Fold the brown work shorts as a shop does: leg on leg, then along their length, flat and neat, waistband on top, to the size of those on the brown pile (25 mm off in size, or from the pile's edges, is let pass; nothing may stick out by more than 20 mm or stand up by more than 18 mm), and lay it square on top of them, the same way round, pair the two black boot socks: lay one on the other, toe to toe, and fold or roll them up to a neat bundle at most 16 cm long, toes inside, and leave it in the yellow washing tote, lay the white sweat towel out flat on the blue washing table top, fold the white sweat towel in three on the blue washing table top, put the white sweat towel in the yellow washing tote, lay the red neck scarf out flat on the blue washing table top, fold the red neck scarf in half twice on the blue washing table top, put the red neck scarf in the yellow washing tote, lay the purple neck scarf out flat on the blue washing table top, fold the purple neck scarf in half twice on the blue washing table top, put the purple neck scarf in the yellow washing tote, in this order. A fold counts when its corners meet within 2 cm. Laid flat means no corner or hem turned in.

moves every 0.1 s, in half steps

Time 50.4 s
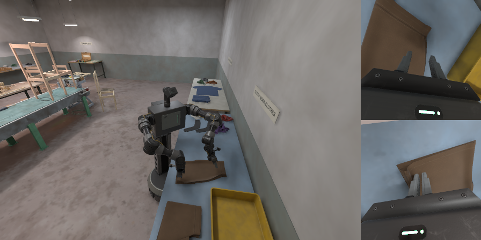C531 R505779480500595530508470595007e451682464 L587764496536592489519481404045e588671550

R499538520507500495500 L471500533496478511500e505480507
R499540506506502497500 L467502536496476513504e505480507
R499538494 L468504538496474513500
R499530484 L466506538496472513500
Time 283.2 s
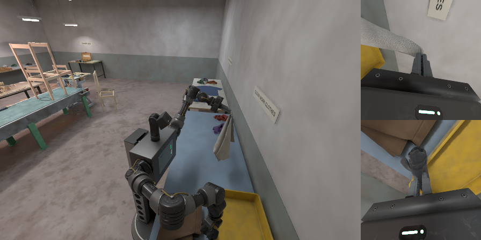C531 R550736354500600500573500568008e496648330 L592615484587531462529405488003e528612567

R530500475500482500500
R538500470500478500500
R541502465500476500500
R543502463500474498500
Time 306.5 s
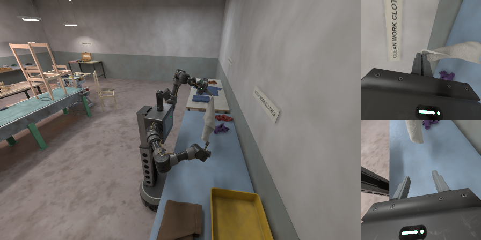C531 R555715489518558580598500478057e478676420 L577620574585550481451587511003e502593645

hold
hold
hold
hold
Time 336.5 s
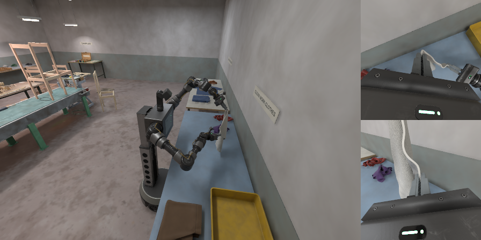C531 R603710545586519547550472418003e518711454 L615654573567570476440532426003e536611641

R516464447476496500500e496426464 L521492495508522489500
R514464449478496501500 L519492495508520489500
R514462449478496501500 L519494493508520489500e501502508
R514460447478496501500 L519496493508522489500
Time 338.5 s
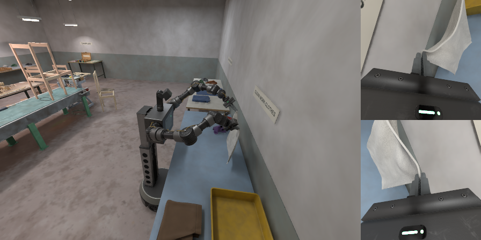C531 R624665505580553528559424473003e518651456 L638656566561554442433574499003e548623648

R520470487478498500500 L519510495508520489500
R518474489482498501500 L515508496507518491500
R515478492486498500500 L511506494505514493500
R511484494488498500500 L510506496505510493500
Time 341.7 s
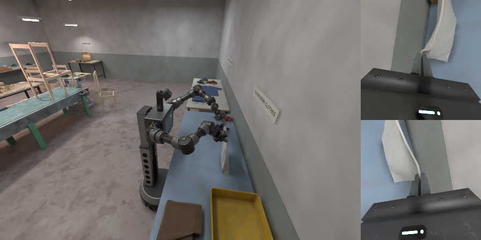C531 R604701506571567523571431484003e515663447 L619700571547563438429569516003e554641666

R447550510501498508500 L447550512501500508500
R447550510501498508500 L445552511501500508500
R449550510501500508500 L447550509501500508500
R449552510501500508500 L449550510503500506500
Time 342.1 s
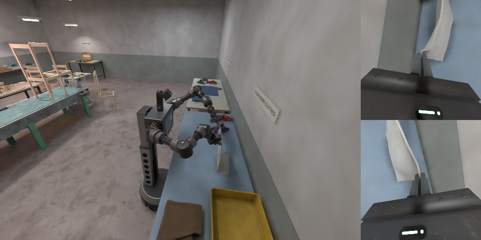C531 R593711508567570524574435483003e512667443 L608711574544566439426565516003e554644671

R449552510501500508500e490514487 L449550512503500506500
R449550510501500506500 L449552512501500508500e505534521
R449552512501500506500 L449552510501502508500e507536517
R449552512501500508500 L451552512501502506500
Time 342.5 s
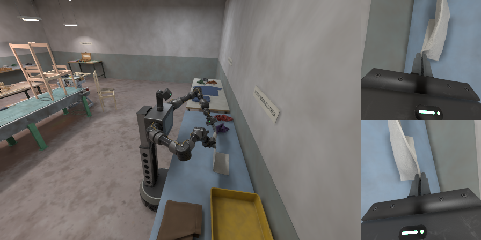C531 R583722511564573524577438483003e510671440 L597722576541568440423561517003e555650674

R449552512501498508500 L451552512501500506500
R449552510501498506500 L449554510501500508500
R449554510501500506500 L447552510501500508500
R449552510501500506500 L449552510501500506500
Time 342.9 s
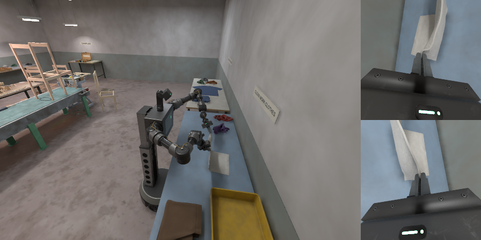C531 R572733513561575525579442482003e509677439 L587733579538571440420558517003e556655677

R449552512501500508500 L449552510503500506500
R449552512501500508500 L449552510503500508500
R449550510501500508500 L447550510501500508500
R449552510501500506500 L447552512501500506500e506550511
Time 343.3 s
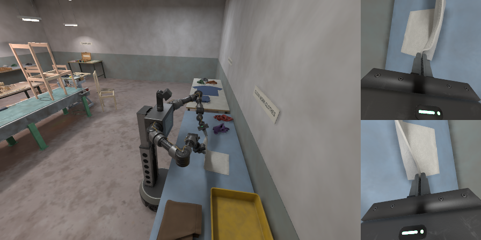C531 R562743515557578526582446482003e509682438 L576743581535573441418554518003e558662678

R449550512501500506500 L449550512501500506500
R447550512501500508500 L447552512501500508500
R445550513503500508500e498526502 L447550510501502508500
R445550511503500508500 L445550511501502506500
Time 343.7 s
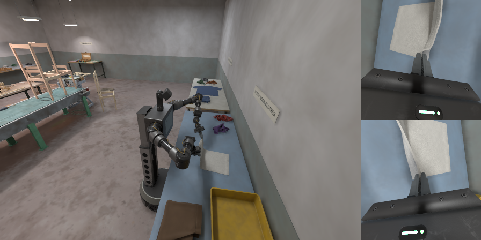C531 R551754518554580527584450481003e509688439 L566754583531575442416550519003e559672679

R445550511501500508500 L445548511501500506500
R445548511501498508500 L443548513501500508500
R445548513501500508500 L445548513501500508500
R443548513501500508500 L443548513501500508500
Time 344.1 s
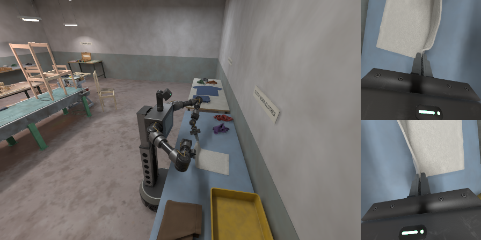C531 R540764520549583527587455481003e509696439 L554764586528577442413546519003e559682680

R443546513501500508500 L443548513503500508500e502544500
R445546511501500508500 L443546513501500508500
R443546513501500508500e504530510 L443546511501500508500
R441546513501498508500e516490514 L445546511501500508500
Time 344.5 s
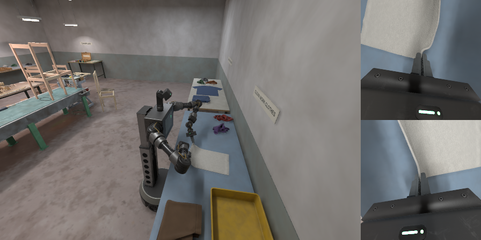C531 R528774523545585528589459480003e509704442 L542774588524579444411541520003e558693682

R441544513501498508500e529464518 L443544513502500510500
R445542511502500510500e525478516 L441544513502500510500
R445540511504500510500e506508509 L443542513501500508500
R447540510504500510500e488538498 L447540510501500508500
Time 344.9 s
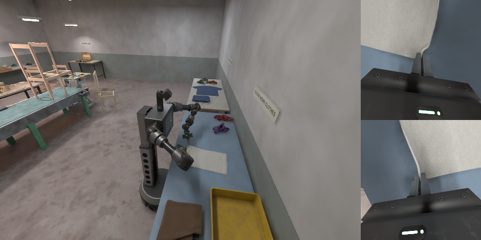C531 R516783526540587529591465480003e514701445 L531783591519581444409535520003e554706684

R451536508504500510500 L453534510501500508500
R459526509501500508500 L461526508501500508500
R467520507501500506500 L467522507501500506500
R473516506501500504500e492520501 L473516506501500506500
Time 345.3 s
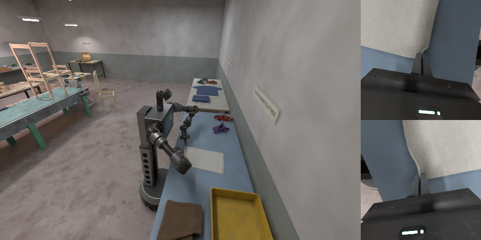C531 R509788527536588530593470479003e511709445 L523788593515582445407530520003e549715687

R481510505501500504500e498510498 L481510505
R486506502e500506500 L486506502
Re500504498
hold
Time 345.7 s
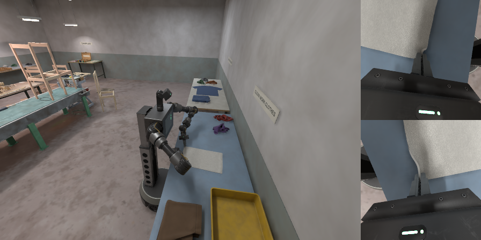C531 R506789528535589531593471479003e510711445 L521789593514583445407529520003e547717688

hold
R495500509501500504510e551456539 L498498498504500501510
R495498505497500507531e599410586 L496498499511500504532e546474446
R502498498490500512500e617392627 L496496499517498507500
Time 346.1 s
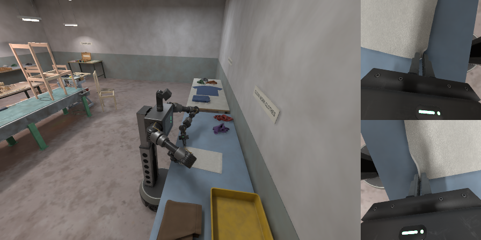C531 R505789528532590529594473480013e520703453 L520789593513585449406527522017e551715683

R503498495486502516538e594410635 L498496500521496507535e597420347
R501498496488504514500 L498494500521498505500
R499498494491502509500e539456577 L500496502517498503500
R497498496
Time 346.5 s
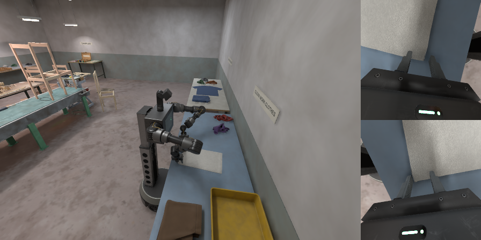C531 R506789528525594523596479480044e534689474 L520788593511591460405521523045e566701656

hold
R500498502498500500500
R500500502
hold
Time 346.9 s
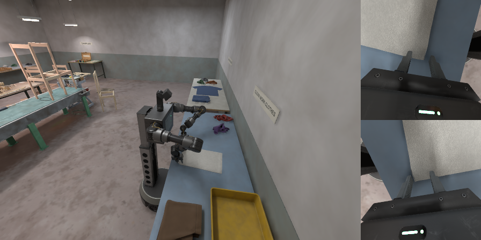C531 R506788528525594522596480480044e535687477 L520788593510591460405521523045e567699653

hold
hold
hold
R500496502e497500492 L500496502e500496500
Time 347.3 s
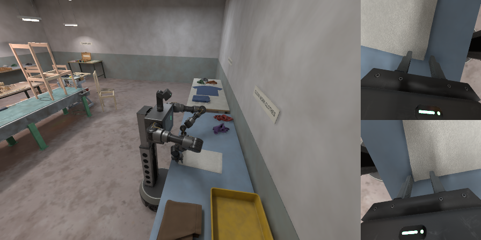C531 R506788528525594522596480480044e535687477 L520788593511591461405521523045e567699652

R500482500e497486492 L500482502e500482500
R500464500e500464502 L500464500e503464493
R500456498e504454510 L500456498e504454487
R498460500e503456506 L498460500e502456489
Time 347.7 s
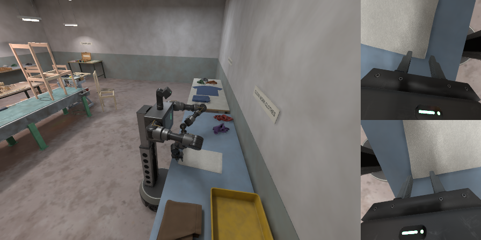C531 R506781528525594522596480480044e536681478 L520781593511591461405521523045e568692651

R500462500e500460502 L500462500e501460494
R500464500e500466498 L500464500e498466500
R500472500e497476492 L500472500e495476509
R500486500e496492488 Le494492513
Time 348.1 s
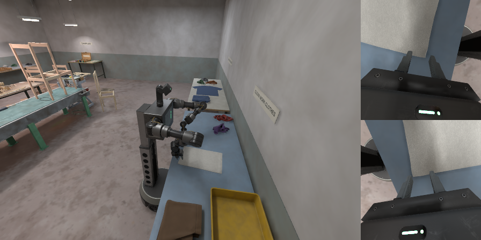C531 R506775528525594522596480480044e535674477 L520774593511591461405521523045e568685651

Re497500492 Le493498509
R500500500 Le496500503
Le498500500
L500498500e498500498
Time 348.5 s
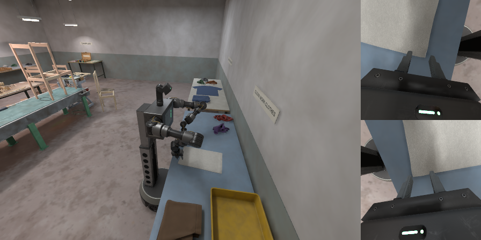C531 R506775528525594522596480480044e535675476 L520775593511591461405521523045e567685653

Le498498498
hold
hold
L500500500502500500500e501504494
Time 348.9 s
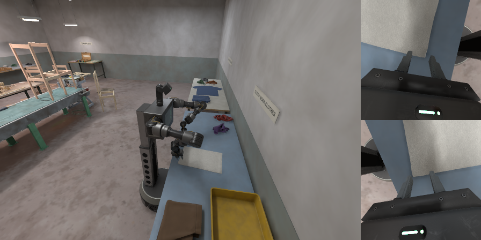C531 R506775528525594522596480480044e535674476 L520774593511591461405521523045e567685653

hold
R498500502498502502500 L500500498504500501500
R496502503495502505497e515488544 L498502498508500501497e514480437
R496502503493502505500 L499502496511498502500
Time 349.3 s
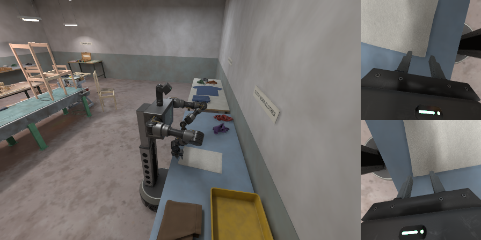C531 R505775528523595520596481480044e536673481 L519775593510593464405519523044e568683647

R496504503493504505500e518488562 L499504496512498502500
R494506503489504508500e517488568 L499508496516498501500e503464380
R494508503487504510500 L498510498521498503496e494470386
R494512501485504510496 L498512498523498502500e491478394
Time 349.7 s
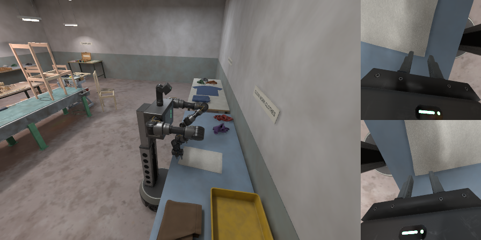C531 R504776529518598512597485478038e540671494 L519776592509597476404515524038e569677625

R494516503485504510495e508494562 L500516500525498502500e486490409
R492518503486506512500e503504544 L500518500525498502500e485502430
R492518499486506512500e501508534 L498518502525498502497e488514449
R494522499487504510500e501520520 L498522502521498503500e488528474
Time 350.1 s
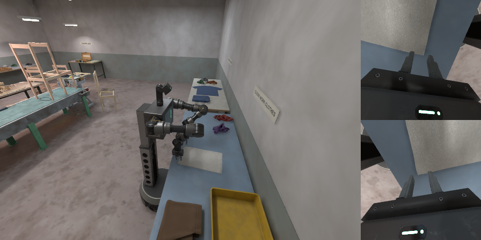C531 R503780529509600502597491476036e541671504 L519780592508599493404509525035e566677611

R494526501491502507500e498536498 L498528502514500502500e493540495
R494528501e496546485 L496530503508500501500e495546507
R496528501498500500497e495546481 L496528503e496546515
R498526498e495540481 L496524501e497542519
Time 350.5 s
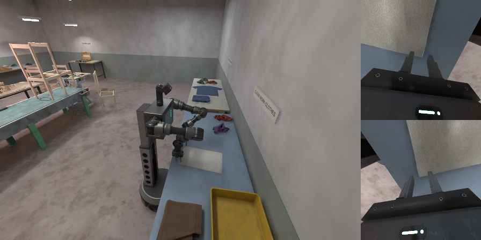C531 R502786529507600498597493476035e540679502 L519786593507600498403507525035e565686612

R498522500e495534481 L498520500e497536521
R498514500e495528481 L498514500500500500500e498526514
R498508502e497522482 L498510500
Re496516490
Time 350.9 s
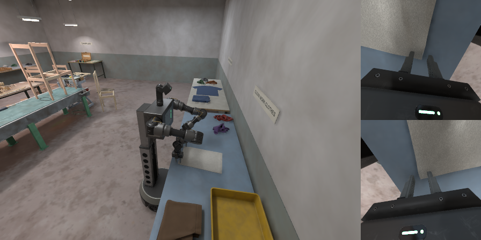C531 R502789529507600498597493476033e539686498 L518789593507600498403507525035e565691615

R500502500500502500500
hold
R500500500
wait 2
R500502500 L500502500
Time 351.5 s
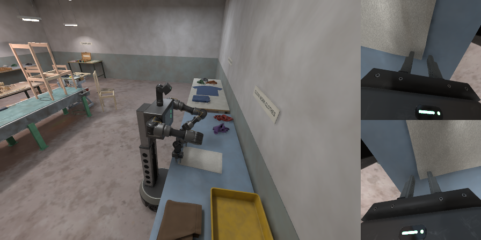C531 R502789529507600498597493475033e539686497 L518789593507600498403507525035e565691615

R500504500 L500504500
R500506500 L500506500
R500504500 L500506500
R500504500 L500504500
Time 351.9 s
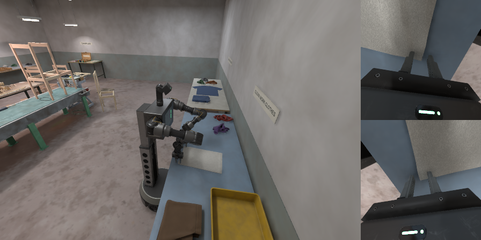C531 R502790529507600498596493475033e539687497 L518790593507600498403507525035e564692615

R500504500 L500504500
R500506500 L500504500
L500504500
R500502500
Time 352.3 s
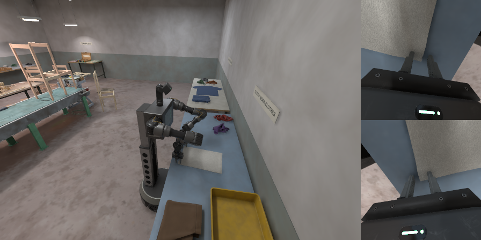C531 R502791529507600498597493475033e538688497 L518791593507600498403507525035e564693616

hold
L500500500
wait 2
R500502500 L500502500
L500504500
R500504500 L500504500
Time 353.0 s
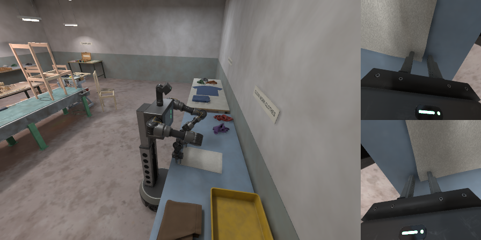C531 R502791529507600498597493475033e538689497 L518791593507600498403507525035e564694616

R500504500 L500504500
R500504500 L500504500
hold
hold
R502502500500500500495 L502502500500500500493
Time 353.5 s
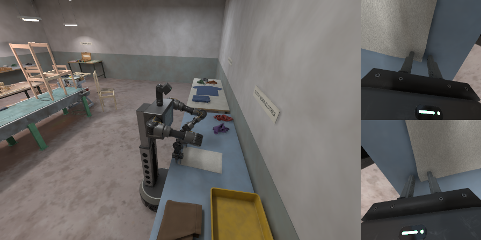C531 R502792529507600498596493475033e538689496 L518792593507600498403507525034e564694616

R504504497500498500500 L504502499
R506504497500498498489 L506502499500500498488
R506502497499500496500 L506502499499500496500
R504504499497500496495 L506504499499500496494
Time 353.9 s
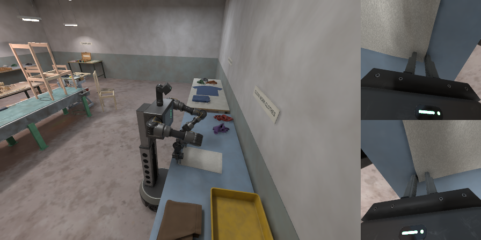C531 R503792529509600498596490475018e538689496 L520792593509600498404509525017e564694616

R506504499497500496500 L506504499499500494500
R508504499499500494493 L506504499499500494495
R508504499499500492500 L508504499499500492500
R508504497499500492494 L508504499499500494497
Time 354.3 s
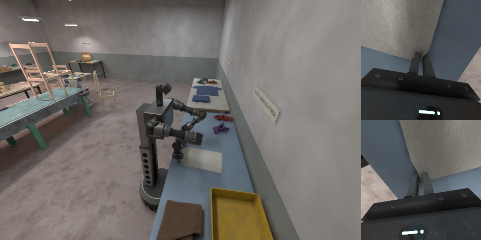C531 R504792529514599497596486476009e538689500 L521792592514599497404514525008e563694613

R508502497 L508502497499500496500
R508504497 L506502499
L504504499500500500495
R504504499 L504504499
